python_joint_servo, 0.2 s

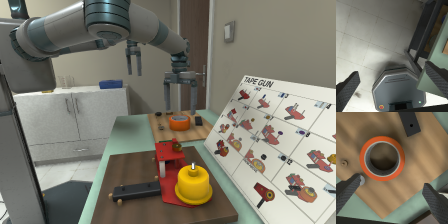R joints 109 73 -120 99 -86 79 10, 538 -535 113, -1 -1 -100, 26 -97 0, 122. L joints 97 14 -85 92 -83 96 -101, 590 -12 240, 0 0 -100, 0 -100 0, 128. Torso joints 689. Base. Camera 57 -1098 334, 57 77 -30, 80 -60 -3
right.servo_j([1.911, 1.267, -2.087, 1.732, -1.509, 1.372, 0.168])
right.gripper.move(0.122)
left.servo_j([1.698, 0.245, -1.486, 1.613, -1.445, 1.681, -1.762])
left.gripper.move(0.128)
torso.move(0.689)
base.move(0.000, 0.000, 0.000)

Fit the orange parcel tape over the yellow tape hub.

right.servo_j([1.870, 1.179, -2.116, 1.717, -1.501, 1.287, 0.078])
left.servo_j([1.699, 0.244, -1.485, 1.613, -1.443, 1.681, -1.760])
